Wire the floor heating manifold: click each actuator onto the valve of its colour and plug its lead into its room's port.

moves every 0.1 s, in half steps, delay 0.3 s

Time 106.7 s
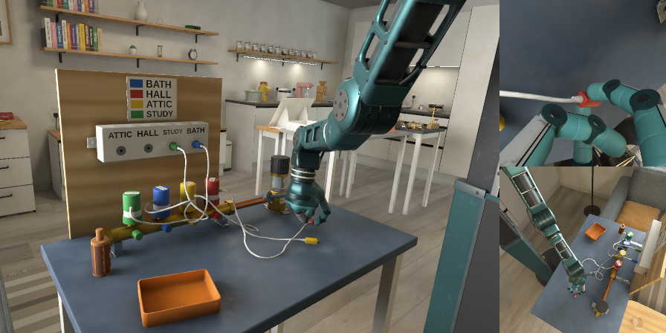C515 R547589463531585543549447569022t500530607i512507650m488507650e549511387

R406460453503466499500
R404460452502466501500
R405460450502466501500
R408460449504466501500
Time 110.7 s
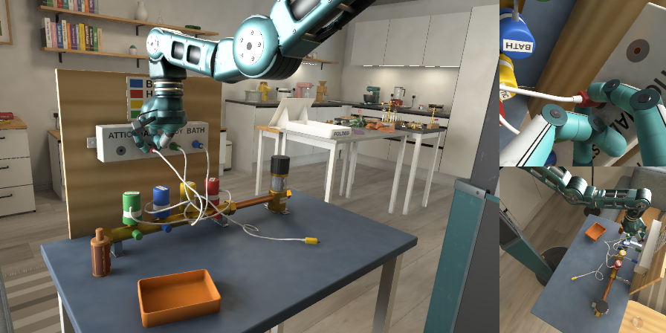C515 R445544446464583543447444563022t500530607i512507650m489507649e506488390

R478500526
R481500523
hold
hold
R490500511
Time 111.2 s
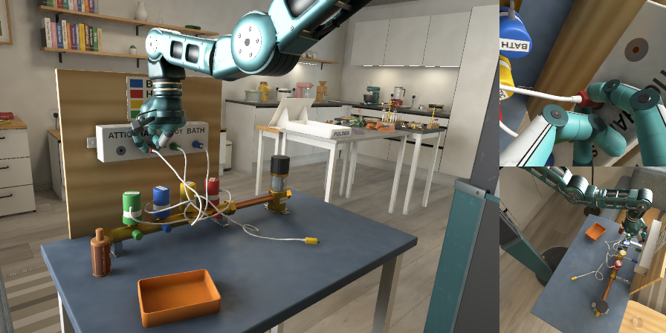C515 R445544446464583543446444563022t500530607i512507650m489507649e505487391

R497500501
R503500497
R504500495
R504500495
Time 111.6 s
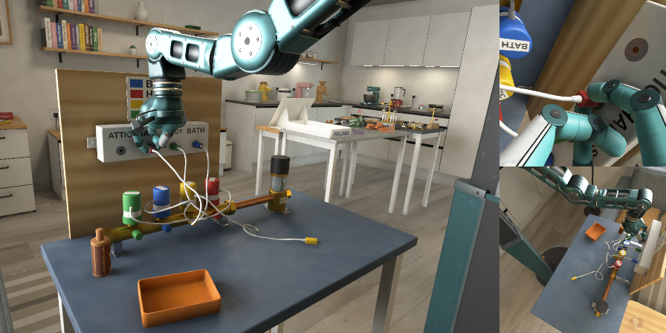C515 R445544446463582543447443563022t500530607i512507650m489507649e506489389

hold
hold
hold
Rt500500499i496498496m504498496
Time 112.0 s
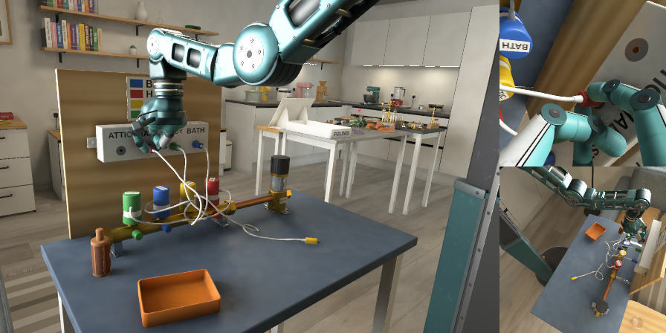C515 R445544446463582544447443563022t500530607i513507650m488507650e507491389

R504500495i511506498m489506498
hold
Ri511506497m489506497
Rt500500501i507504502m492505502
Ri502501504m497502504
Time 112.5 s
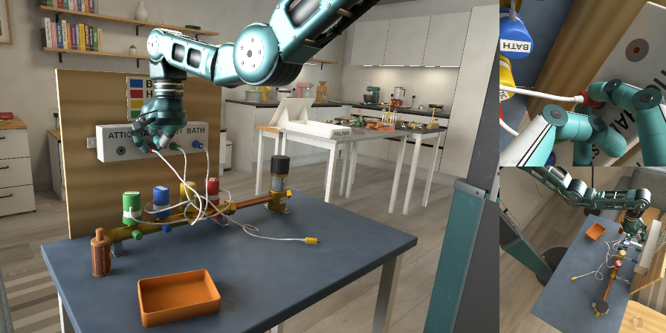C515 R445544445463582544447443563032t500530606i519511648m482510648e507491388

Ri498499505m501500505
hold
hold
Rm502499501
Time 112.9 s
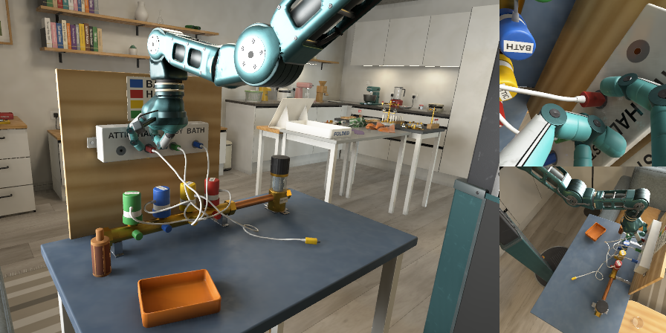C515 R445544445463582544447443563042t500530607i525514651m475514651e507491388

hold
hold
R508484490501512503500
R518470479504524506500
R527470465509530516500
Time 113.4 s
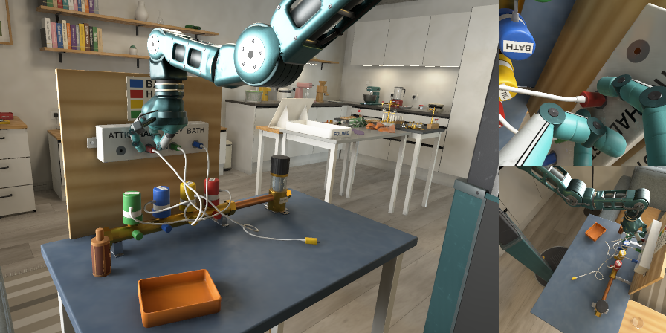C515 R446544445463582544447443563038t500530607i522513653m478513653e507491388

R537478456514536526500
R548488441510544527500
R560494432502550524500
R566502432495554520500
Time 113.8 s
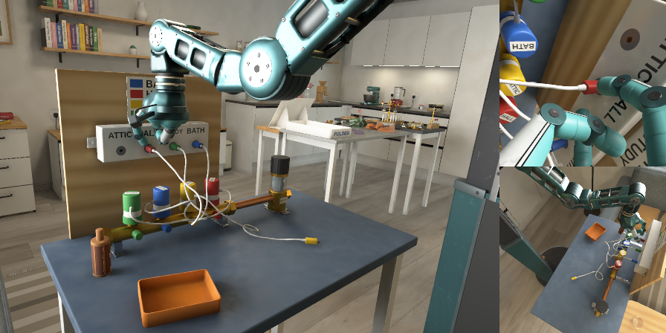C515 R451538439465575556468434568038t500530607i522513653m478513653e515502379

R573508443490556516500
R581512462489556513500
R589518480488556509500
R594530499486558504500
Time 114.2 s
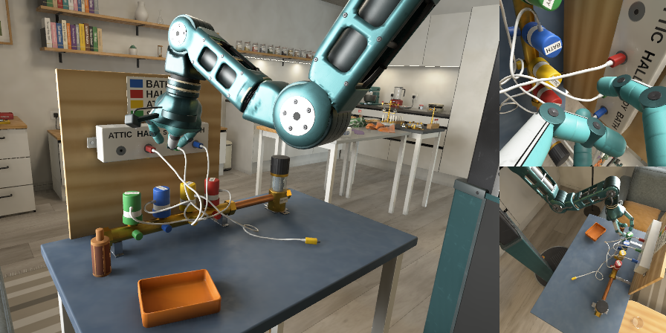C515 R465538425478572566506433574037t500530607i522513653m478513653e527514366

R591540513485558499500
R585548523484556492500
R581552528482554490500
R576554531481552487500
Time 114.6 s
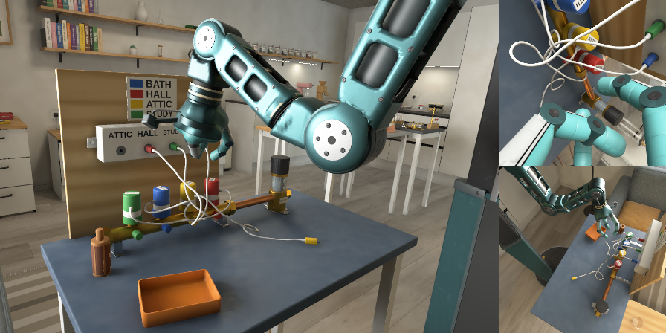C515 R483543423500577564536440572038t500530607i522513653m478513653e536518362

R575558533480552485500
R577560535483554488500
R579560534488556492500
R581560535493556495500
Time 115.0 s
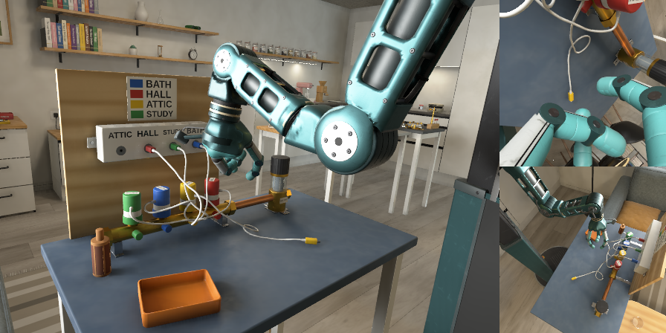C515 R503556429533583544560445558037t500530607i522513653m478513653e537517367

R583560535496556499500
R584560533498556499500
R580560532500556500500
R574554532502552501500
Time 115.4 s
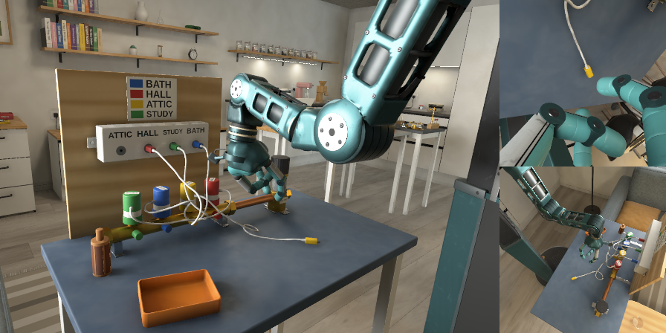C515 R521569436550584521578446533038t500530607i522513653m478513653e540515373

R567548527501546503500
R548534521501534503500
R531522513502522501500
R514510507
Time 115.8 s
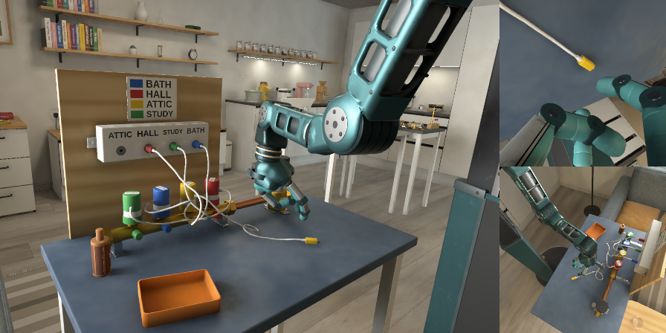C515 R536580441554584502584446504037t500530607i522513653m478513653e544513381

R504504499500502500500
hold
hold
R496516501501498496500
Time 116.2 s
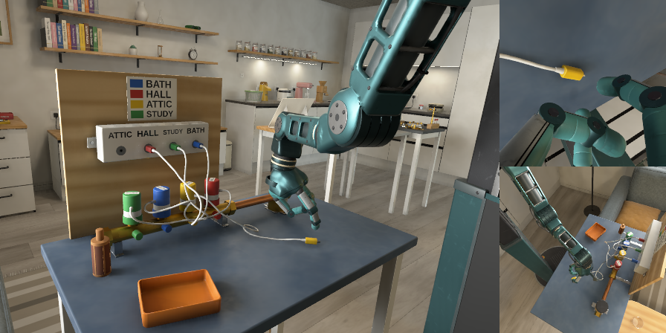C515 R542584443553585495584447492038t500530607i522513653m478513653e545512383

R494534500500498494500
R494542500500498494500
R495542502500498494500
R497536501
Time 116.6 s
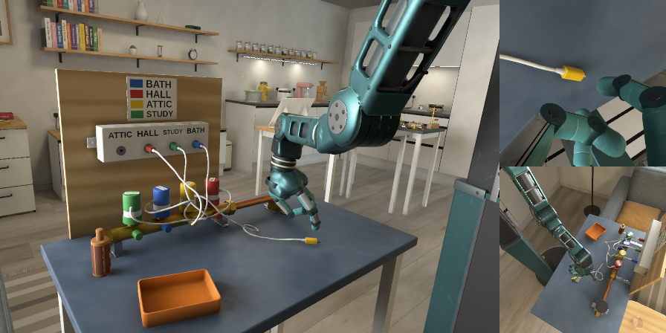C515 R541588443555583495583445492038t500530607i522513653m478513653e544511385

R500524500
R501512498
hold
hold
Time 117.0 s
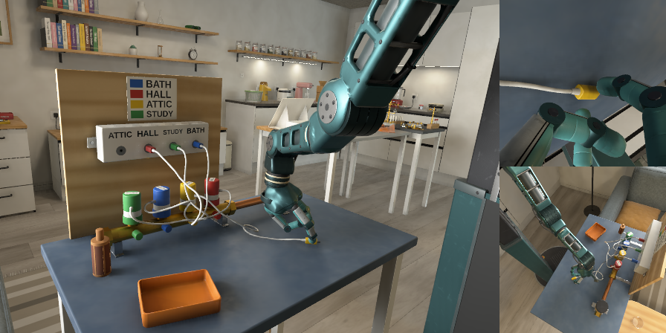C515 R541595443558582495581442493037t500530607i522513653m478513653e542508389

Ri492495500m509495500
Ri480489492m520488492
Ri480488491m520488491
Ri480488489m521488487
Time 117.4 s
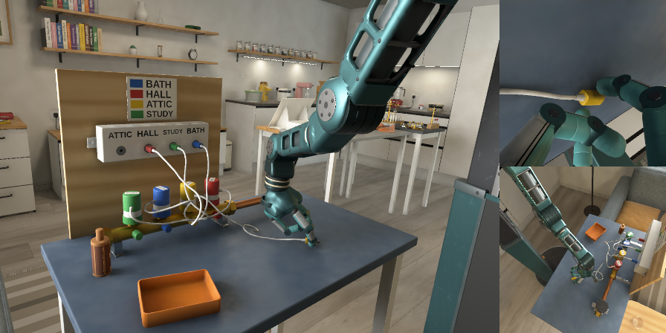C515 R541596443557582495581442493037t500530607i522513653m478513653e542508389

Ri479488485m522487484
Ri479488485
hold
Ri479488485m521488485
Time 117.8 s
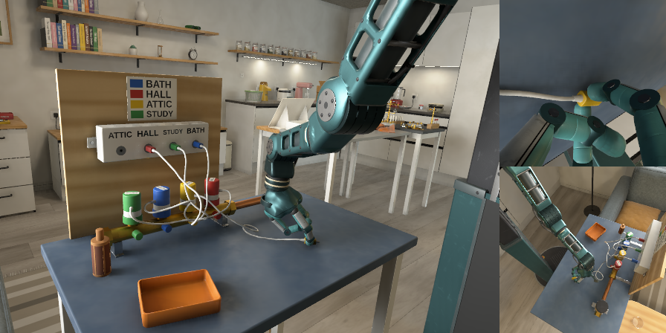C515 R541596443557582495582442493022t500530607i512507651m488507650e542508389

hold
Rt500500499
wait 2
R500478500500490500500
R496452499500476500500
R485428488500462500500
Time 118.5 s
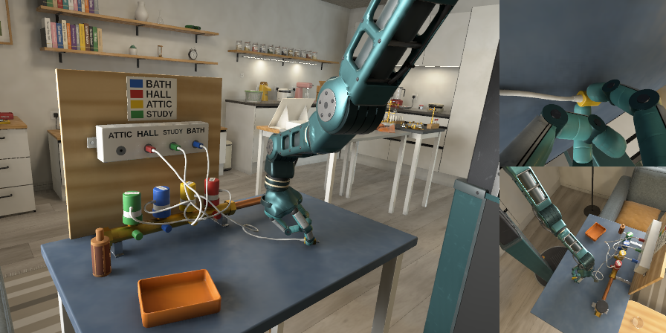C515 R541596443557582495581442493022t500530606i512507650m488507650e542508389

R470414477500452500500
R450414466501446498500
R432420457501446498500
R425426455503446499500
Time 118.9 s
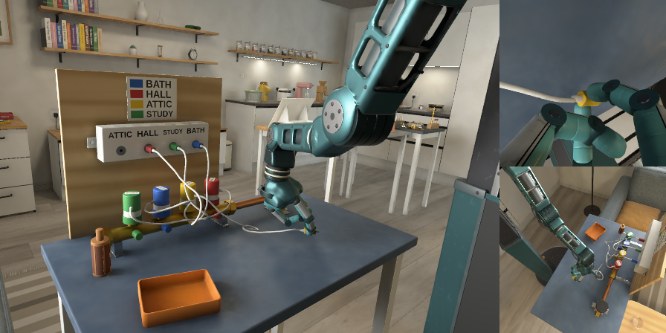C515 R537582442556582510581443514022t500530606i512507650m488507650e544515378

R423428454504446501500
R425428453507448505500
R423430452513448506500
R420436455516446510500
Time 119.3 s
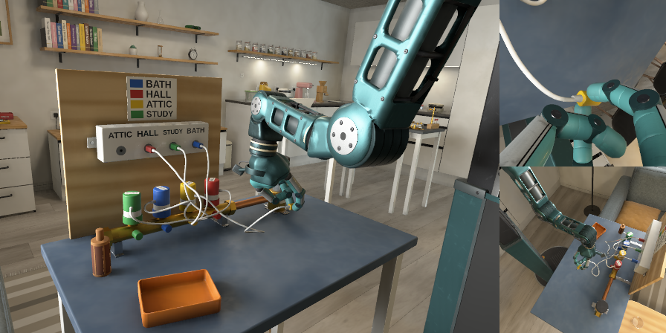C515 R524567434549582531572442539022t500530606i512507650m488507650e543518367

R415444458515446512500
R410454460514446509500
R405464463511444504500
R399478467508442501500
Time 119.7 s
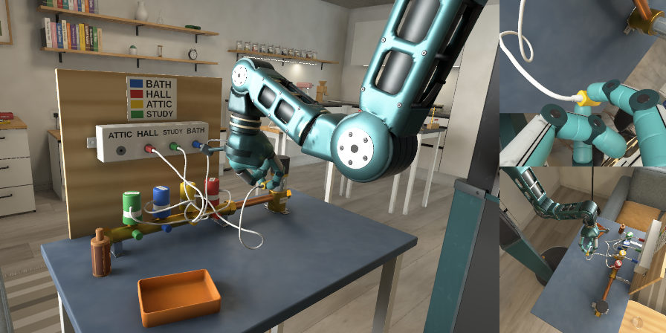C515 R507553425527580554555441559022t500530606i512507650m488507650e543520359

R393488471505444498500
R393496473505446493500
R393502478503446491500
R394504488502444488500
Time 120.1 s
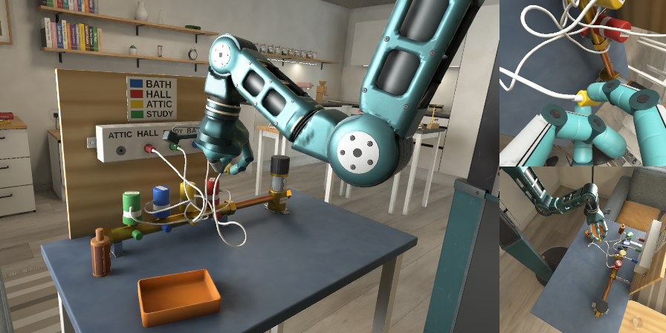C515 R482546418497575566525436573022t500530606i512507650m488507650e538519359

R396502500499444485500
R402498519499444485500
R408492538498444487500
R422488553496448486500
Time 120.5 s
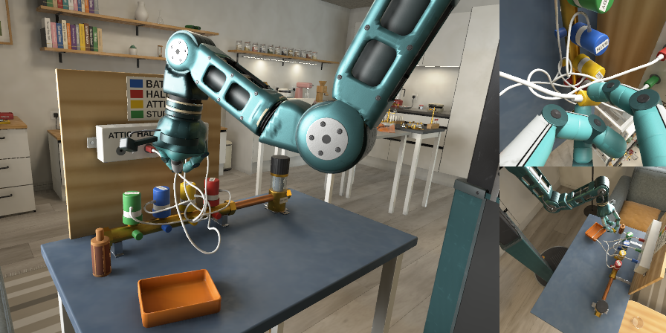C515 R461547415480575563493434575022t500530606i512507650m488507650e524513363

R439486555495456485500
R459488545497468490500
R475492529499480497500
R488496515500490500500
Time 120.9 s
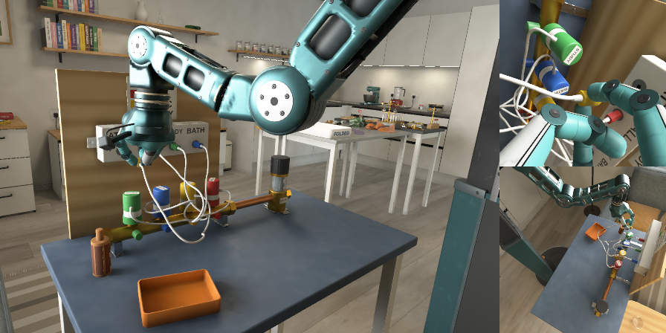C515 R443545423466579551458439567022t500530606i512507650m488507650e509501374

R496498505500496500500
hold
hold
R493500508498502499500
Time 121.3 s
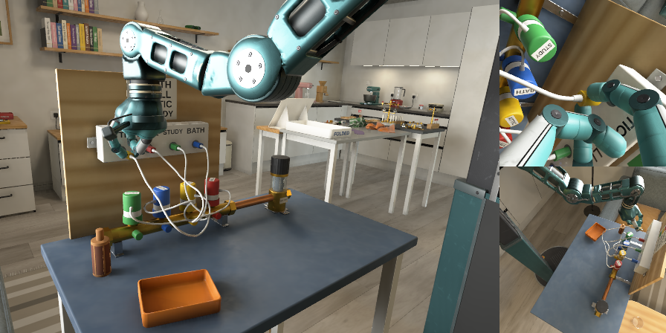C515 R437544429462581545447441561022t500530606i512507650m488507650e505496379

R486498516496502499500
R485498518
R488500515
R491500514
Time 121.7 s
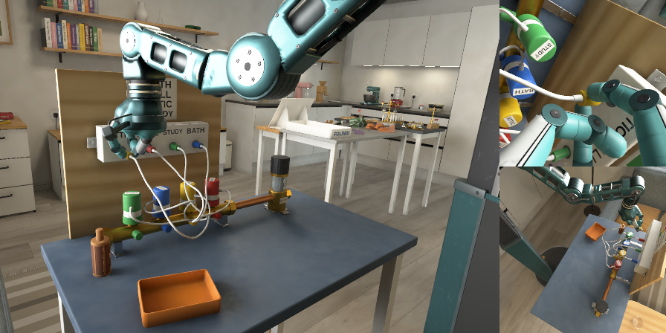C515 R437544430462581545447442562022t500530606i512507650m488507650e504493380

R490496511
R490498509
R490500511
R488500515
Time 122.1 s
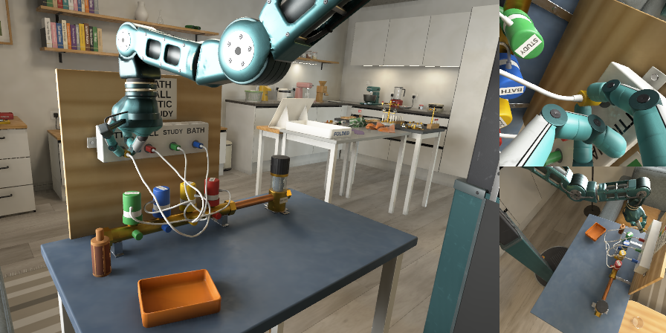C515 R434544434463582544447442562022t500530606i512507650m488507650e501489383

R485500518
R482500521
R479500524
hold
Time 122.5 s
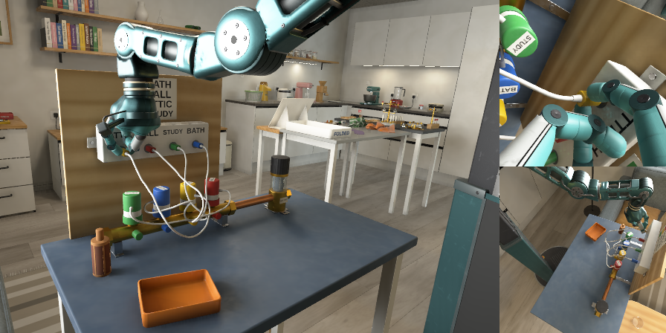C515 R433544435463582544447443563022t500530606i512507650m489507650e499485385

Rt500500501
hold
hold
hold
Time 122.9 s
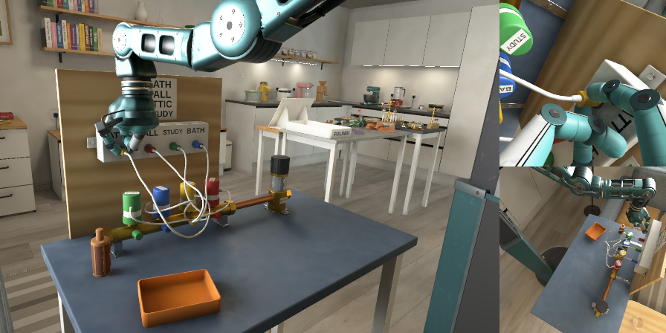C515 R432544436463582543447443563022t500530606i512507649m488507650e498482386

R490498509t500500499
R497498503
R501498498
R504498495
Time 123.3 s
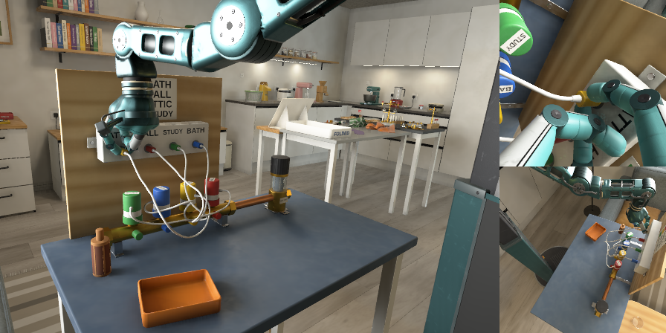C515 R432544436463582544447443563022t500530606i512507650m488507650e498484385

R506498496
hold
hold
hold
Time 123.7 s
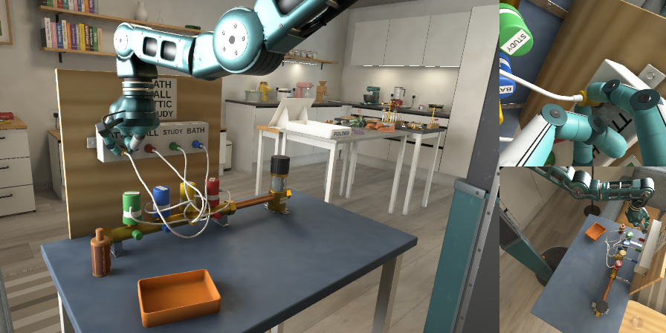C515 R432544435462581544448442562022t500530606i512507650m488507650e500487384

Rt500500501i496498496m504498496
Ri511506498m489506498
Rt500500499
Rt500500499i511506497m489506497
R501500498t500499500i508505501m492505502
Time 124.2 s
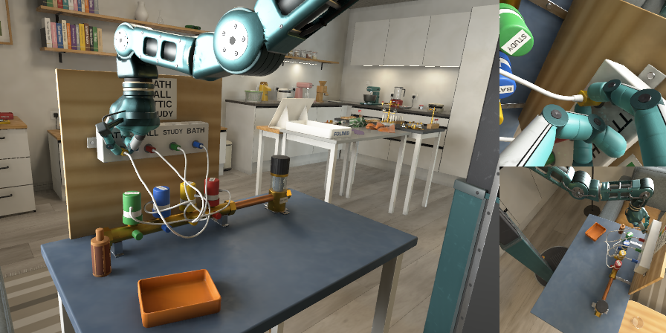C515 R433544435462582544447442562025t500530607i515508649m487508649e500487384

Rt500500501i502501504m497502504
Ri499499505m501500505
Ri497498503
hold
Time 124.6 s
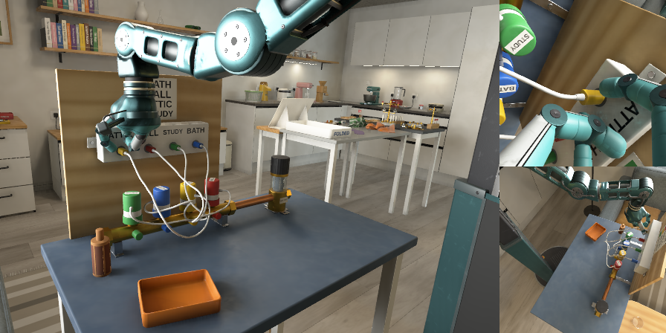C515 R433544435462582544448442562042t500529606i526515649m475514649e500487384

Ri498499501
hold
hold
R508484490502500505500
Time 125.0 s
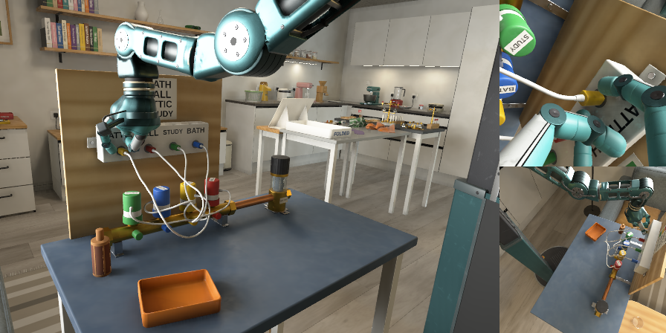C515 R433544435462582544448442562038t500530606i523513652m477513652e500487384

R519468477504500512500
R535468459508500520500
R545470450511502523500
R552474442510502525500
R560476430512502527500
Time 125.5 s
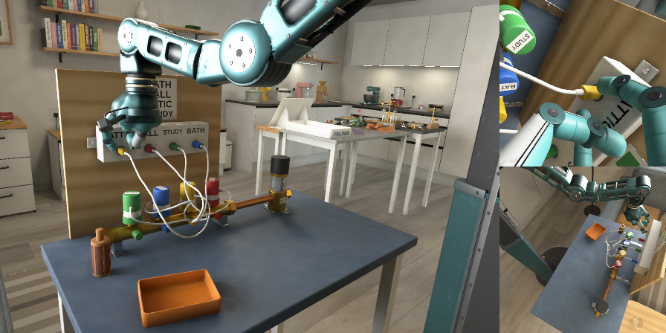C515 R436538431456577547453436560038t500530607i522513653m477513652e507497378

R567480424512502525500
R564482427512500521500
R553484440509500516500
R537488456506500513500
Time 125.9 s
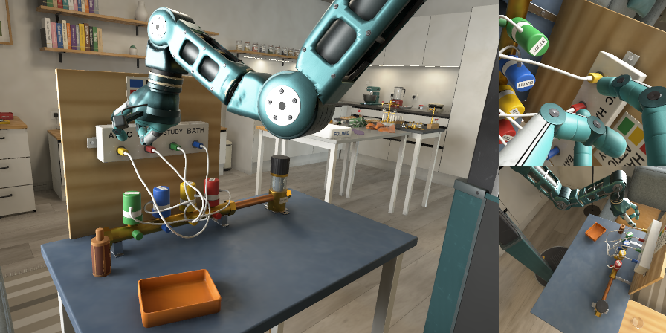C515 R446533418445565553465425556038t500530606i522513653m477513652e525513365

R521494476504500508500
R508500490
hold
hold
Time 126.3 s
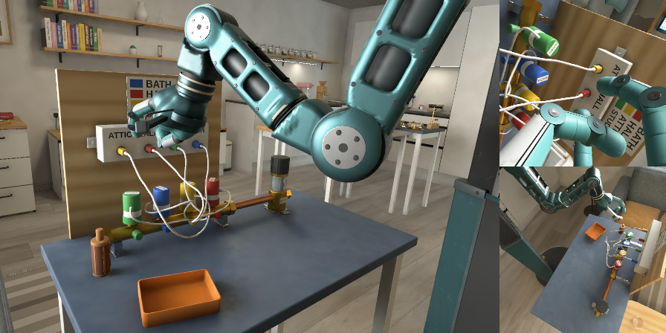C515 R457530406438554557474418550038t500530607i522513653m477513652e537519356

hold
R502498501
hold
R500500500
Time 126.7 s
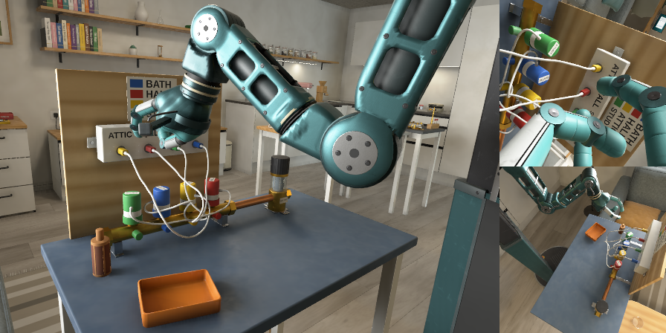C515 R457530406438554557474418550038t500530606i522513653m477513652e537519356

hold
hold
hold
hold
hold
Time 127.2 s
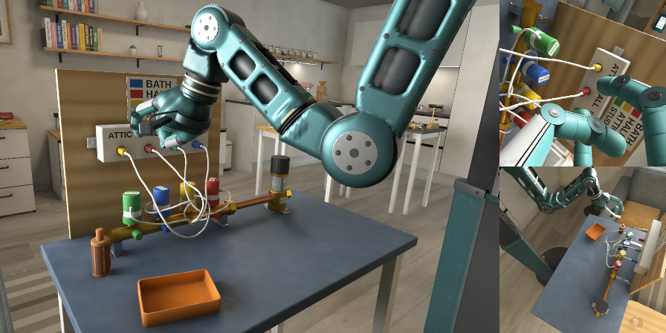C515 R457530406438554557474418550038t500530606i522513653m477513652e537519356

hold
hold
hold
hold
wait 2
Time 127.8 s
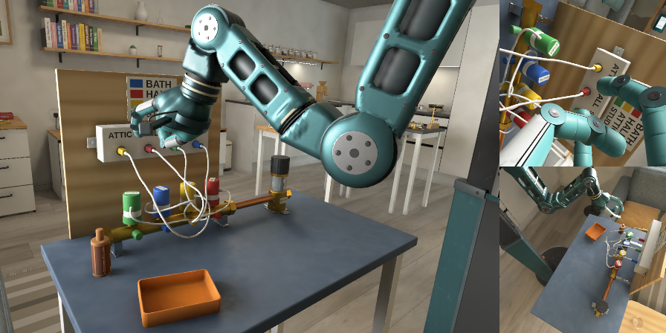C515 R457530406438554557474418550038t500530606i522513653m477513652e537519356

hold
hold
hold
hold
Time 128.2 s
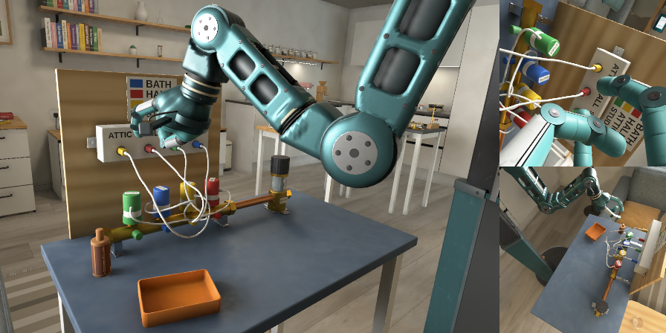C515 R457530406438554557474418550038t500530606i522513653m477513652e537519356

done
